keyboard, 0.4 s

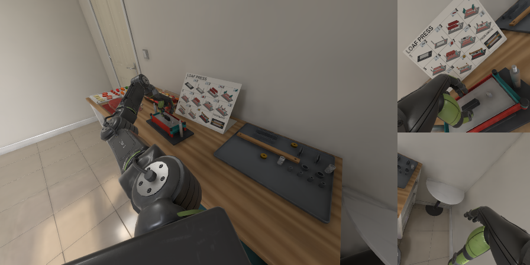R 340 131 -273, 0 100 0, 94 0 33, 96, tips 15 -12 123, 21 106 124, 4 106 125, -13 107 122, -28 104 102. L -188 388 701, 1 100 0, -73 1 -69, 38, tips 15 -19 124, 24 -72 125, 6 -72 125, -10 -41 65, -21 -39 59. Base. Head 71 37. Camera 497, 0 61 80, 100 0 0

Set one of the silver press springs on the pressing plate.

L> d79 r13 s40 e8 x2
